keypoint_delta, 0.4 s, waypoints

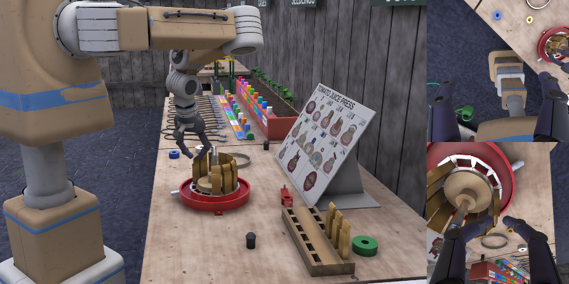R -63 408 1128, 9 95 30, -91 -4 41, 14, tips 0 -16 146, 0 15 146. L -264 112 1335, 0 100 0, 76 0 -65, 126, tips 0 75 146, 0 -74 147. Base. Camera 533, -1 31 95, 100 2 0

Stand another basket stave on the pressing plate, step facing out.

R511444491504500498496500502t500500500i500500500 L500500500500500500500500500
